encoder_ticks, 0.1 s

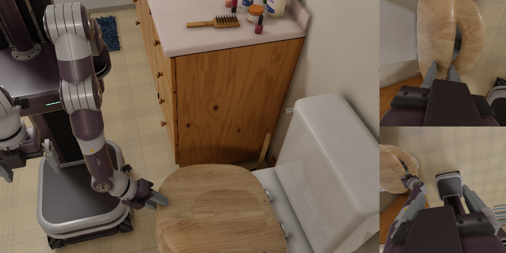R joints -34 21 15 89 0 55 34, 412 45 946, 0 0 -100, 0 -100 0, 94. L joints -3 44 82 45 -92 43 83, 394 326 610, 16 67 -72, -8 -72 -69, 30. Torso joints 619. Camera 895 293 1604, -62 16 -77, 24 97 1
1665,2286,2223,3057,2047,2673,2432,94,2018,2552,2979,2557,1006,2535,2987,30,619

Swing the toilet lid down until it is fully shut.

1665,2287,2223,3057,2047,2674,2431,94,1988,2721,2911,2463,1030,2533,2984,35,619
